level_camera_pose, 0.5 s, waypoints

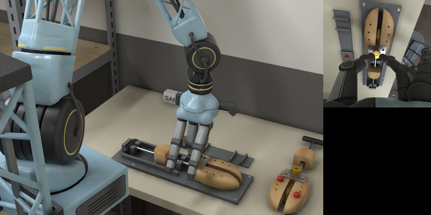R 92 702 1012, 0 100 -1, -44 -1 -90, 10, tips 0 -18 176, 30 119 162, 0 15 178, -30 113 167. Camera 795, 0 49 87, 100 1 0
R523675503500600499456499410010t500500500i500500500m500500500r500500500

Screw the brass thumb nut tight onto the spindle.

R523676503500600499555499417012t500498500i500506495m500502500r500512490
